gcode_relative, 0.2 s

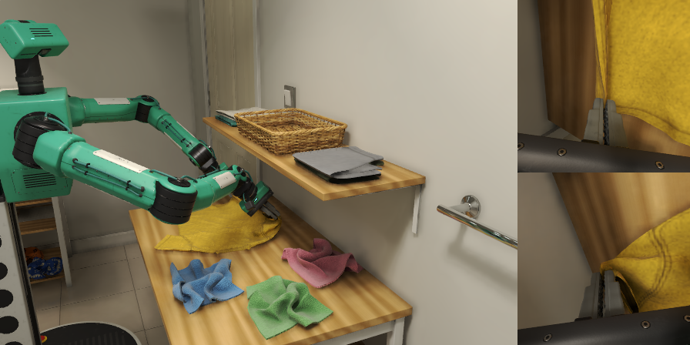R 758 -219 81, 71 -1 -71, -70 14 -70, 4. L 705 107 57, 56 0 -83, -83 10 -55, 3. Base. Camera 193 -1525 679, 35 89 -30, 93 -37 -2

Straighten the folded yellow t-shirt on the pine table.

T1 G91 G1 X13.8 Y-4.7 Z-15.1 A0.1 B-0.4 C-0.4 S5.9
T2 G91 G1 X15.8 Y0.5 Z-6.5 A0.7 B-3.4 C-1.0 S0.0
